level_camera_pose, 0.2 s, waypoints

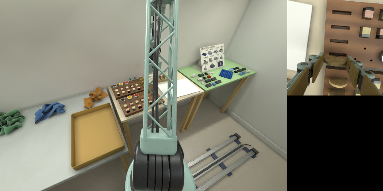R 73 639 851, 1 100 2, -92 1 -40, 60. Base. Camera 738, 0 67 74, 100 0 0
R518660463501600502408501460060 B500500500

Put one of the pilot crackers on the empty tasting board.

R517662461500600500410500456059
